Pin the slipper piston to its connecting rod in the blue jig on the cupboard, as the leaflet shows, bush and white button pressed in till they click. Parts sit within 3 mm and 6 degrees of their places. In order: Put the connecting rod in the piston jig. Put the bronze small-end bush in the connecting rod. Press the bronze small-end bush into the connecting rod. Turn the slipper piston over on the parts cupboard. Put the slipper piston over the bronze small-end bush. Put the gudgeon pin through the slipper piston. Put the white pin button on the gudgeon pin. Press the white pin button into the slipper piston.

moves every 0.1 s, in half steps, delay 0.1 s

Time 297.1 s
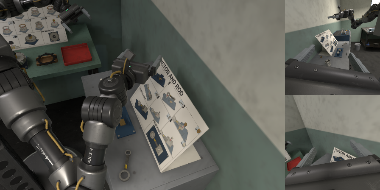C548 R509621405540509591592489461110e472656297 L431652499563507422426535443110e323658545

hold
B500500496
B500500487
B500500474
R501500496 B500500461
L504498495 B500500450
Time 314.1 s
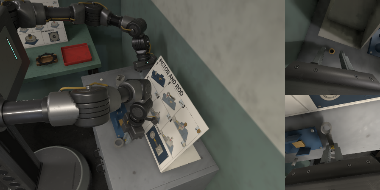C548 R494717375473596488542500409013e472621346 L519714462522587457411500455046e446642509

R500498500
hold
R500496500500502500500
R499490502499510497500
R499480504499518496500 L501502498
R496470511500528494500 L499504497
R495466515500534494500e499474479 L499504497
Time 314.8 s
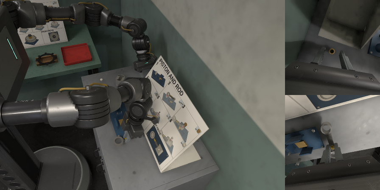C548 R494714375474596490534499406013e472620344 L519714462522587457411500455046e446642509

R494468523500538494500e499470483 L498504499
R491470529499538496500
R491474535501538496500
R488480536501538496500 L500502500
R490484537501540496500e499494496
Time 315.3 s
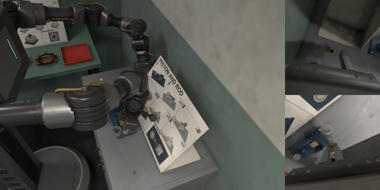C548 R492707382477597498501498400013e472615340 L519715462522587457411500455046e446642509

R490486539501540496500e499486497
R487488540501538498500
R487490540503538499500
R489490541503538499500
R489492541503540499500
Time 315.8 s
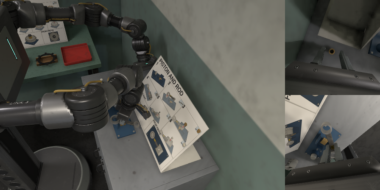C548 R489704392480598506467500406013e472614339 L519715462522587457411500455046e446642508

R487494540502540501500
R487496540502538501500
R486498542504538501500
R488500542504538501500
R489502541504538501500
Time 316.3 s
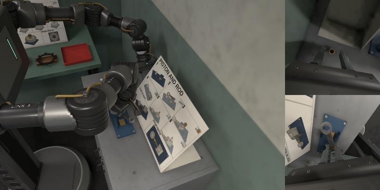C548 R486704403484598515437501423013e472618339 L519715462522587457411500455046e446642508

R489504541503538503500
R487506540505540504500
R487508540505540504500
R489514534505538504500
R492518531504534506500
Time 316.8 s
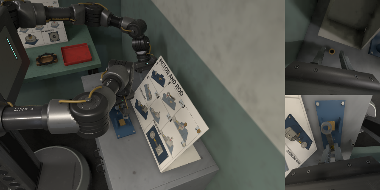C548 R483705413488597523414501449013e472624340 L519715462522587457411500455046e446642508

R496520520505526504500
R497520510503516503500
R497516501
R500510500500502500500
R500504500
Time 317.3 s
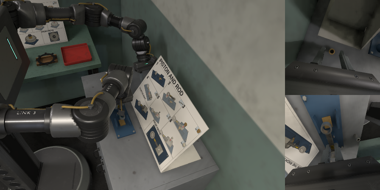C548 R482710416489596527407500464013e472630341 L519715462522587457411500455046e446642508

hold
R498500499
hold
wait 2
R497500501
R497502501501500498500
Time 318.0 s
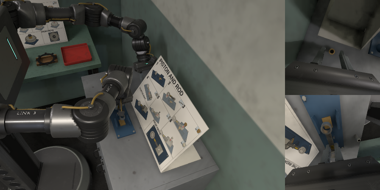C548 R482711416489596527407500464013e472631341 L519715462522587457411500455046e446642508

R497504501
R500506500
R500506500
R500506500
R498506499
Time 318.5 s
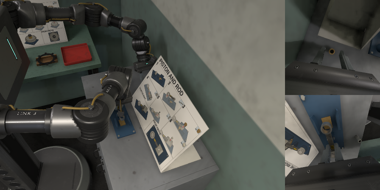C548 R481712417490596527407501464013e472632341 L519715462522587457411500455046e446642508

R498506499
R498508499e499500497
R500510500e501500504
R500512500
R500512500
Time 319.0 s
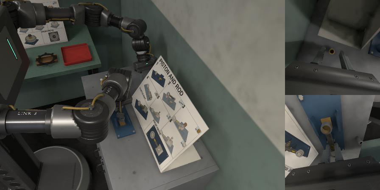C548 R481715417490596527407501464013e472633341 L519715462522587457411500455046e446642508

hold
R500502500
hold
R498500499
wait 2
R500500500500500500513
hold
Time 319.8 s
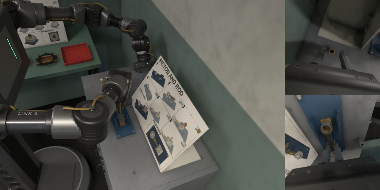C548 R481717417490596527407501464013e472634341 L519715462522587457411500455046e446642508

hold
hold
hold
hold
R498484499 L498510499
R499466497 L497520501
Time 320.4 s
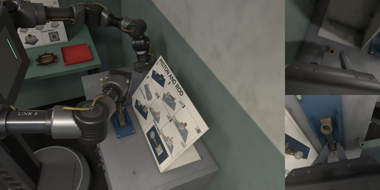C548 R481717417490596527407501464026e472634341 L519715462522587457411500455046e446642508

R501444492499494496500 L497526501
R501434484499486491514 L500524500500500500492
R500424462498480487500 L500522500
R499424439496478486500 L498520499
R500432416497476484500 L498514499
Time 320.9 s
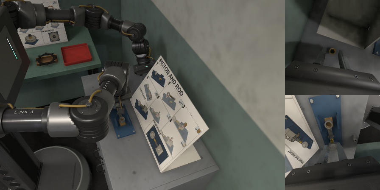C548 R481703413494596526410506456033e472624337 L519720462522587457411500455038e446645507

R498444403497476484500e491446413 L498508499500500500462
R499458394494476485500e485450409
R497470392494476485500e478444407
R498480390494474485500e472452405
R497486387494474485500e468468405
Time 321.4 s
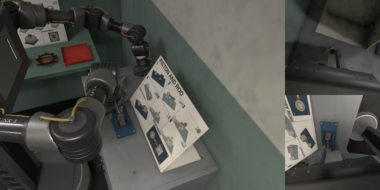C548 R481689386503598522425517436040e468608310 L518723462522587456411500455022e446646507

R499494388492476485500
R497500386492476487500 L501498498
R498508390492476487500 L500490500
R497514398492476487500 L500480500
R497520413493480489500 L499474502
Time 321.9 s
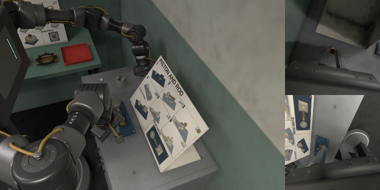C548 R481689361511598518441521422040e461607291 L519722462522587456411500455022e446646507

R498522430494484492500 L498472499
R498524453496488494500e478510465 L500474500
R500524473496492494500 L502478501
R501514490 L500488500
hold
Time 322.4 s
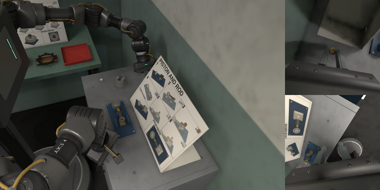C548 R481694345516598516454521414040e454610278 L519716462522587457411500455022e446643509

hold
hold
R500500500 L497484501502494501500
L492468499503486503500
L480454496503480503500
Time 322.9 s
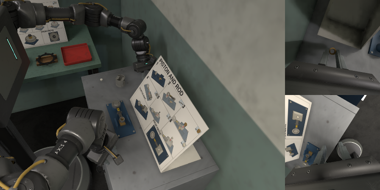C548 R481695344516598515454521414040e454610278 L518714462522588457411500454022e445642509

L463450490504476506500
L446448485504470506500
L435452474504466506500
L429458466505464504500e486486525
L430466458503464503500e498464512
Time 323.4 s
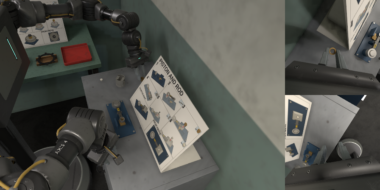C548 R481695345516598515454521414040e454610278 L508702458528590467425499434022e440639518

L430474450503464503500e512444495
L434480443503464503500e524434478
L439486436503462503500e538434455
L447490430501462503500e546432431
L455496424502462501500e552426404
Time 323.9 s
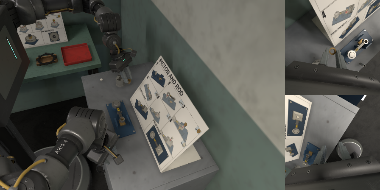C548 R481695345516598515454521414040e454610278 L492696446536591479449500414022e444627515

L463498419503462499500e552416380
L473504415501462498500e547426364
L482508414501464498500e536438352
L492514413499462496500e527460347
L500520416500462494500e515474349
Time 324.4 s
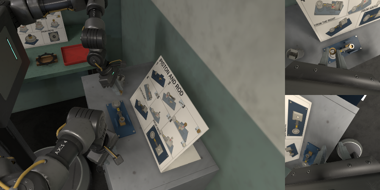C548 R481695344516598515454521414040e454610278 L483696425541591493480502402022e456609485

L508524418498464493500e505492354
L513530422498466493500e499514367
L514536437498468493500
L513540454498474493500
L510538476500482494500
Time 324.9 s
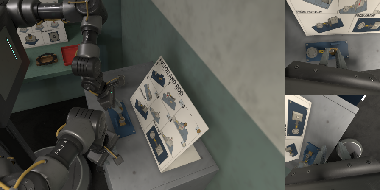C548 R481695344516598515454521414040e454610278 L486703405546588506511501401022e458609451

L505530491499490496500
L501518498
L498512499
L499506502500500500500
hold
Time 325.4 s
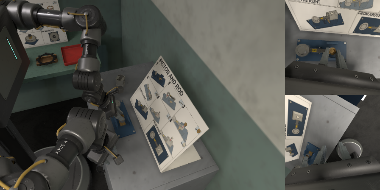C548 R481695344516598515454521414040e454610278 L487710402548587510520500402022e458615444

hold
L500502500
hold
L500500500
hold
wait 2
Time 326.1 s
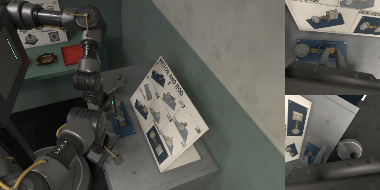C548 R481695344516598515454521414040e454610278 L487710402548587510520500402022e458616444

L499502502499500502500
L499504502
L500506500
L500508500
L500508500
L500508500
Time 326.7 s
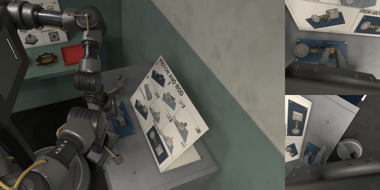C548 R481695344516598515454521414040e454610278 L487711402547588510520500402022e458617445

L500510500
L498508499
L498504499
hold
L500500500
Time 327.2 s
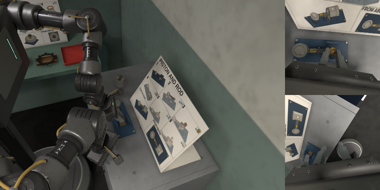C548 R481695344516598515454521414040e454610278 L487714402547588510520500402022e458618444

hold
hold
L500500500500500500510
L500500500500500500508
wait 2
L499500502500500500539
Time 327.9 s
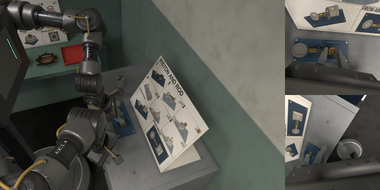C548 R481695344516598515454521414040e454610278 L487714402547588510520500402030e458618444

L499496504499498504500
L498492508497496510500
L496492513494494519500
L493496521491490529500
L492498525487488534500
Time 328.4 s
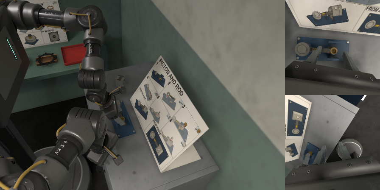C548 R481695344516598515454521414040e454610278 L486712404539592509523500403069e458618448

L491500527486488536500
L490498524488488536500
L491496522488488536500
L492496518490490530500
L493498515493492523500
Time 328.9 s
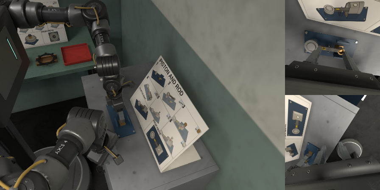C548 R481695344516598515454521414040e454610278 L484712410509600501534498406069e460618461

L497500510496496513500
L499502504
hold
hold
L500500500
hold
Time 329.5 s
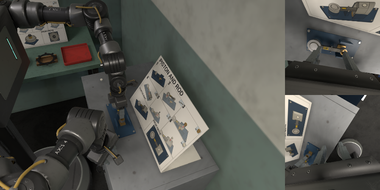C548 R481695344516598515454521414040e454610278 L484712411501600498536498407069e460620464

hold
L500506500
L500512500
L500516500
L500518500
L497520501
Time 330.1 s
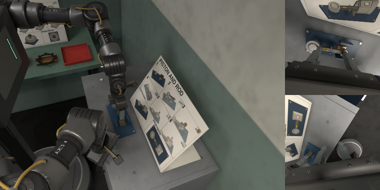C548 R481695344516598515454521414040e454610278 L484714411501600498536498407069e460621463

L497530501
L497538501
L497544501
L497546501
hold
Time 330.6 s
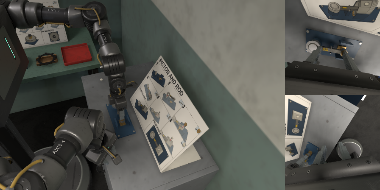C548 R480694344517597515454521414040e454610278 L484714411502600498536498407069e460621463

hold
hold
hold
L500548500
L498552499
R508504501 L506504500500500500500
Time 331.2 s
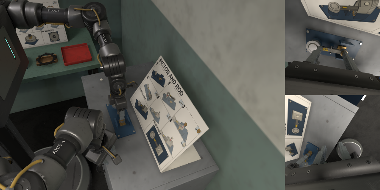C548 R480695344517597515454521414040e454610278 L484714411501600499536499407069e460622462

L508506501
hold
hold
hold
L501490503499498502500
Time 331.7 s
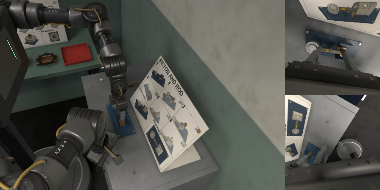C548 R481695344516598515454521414040e454610278 L485714411501600499536499407069e460621462

L501476503501494503500e500472500
L501464504502482501500e498456499
L498462508502470501507e498462506
L497464516500462500500e498468514
L497468522500460500500e498472520
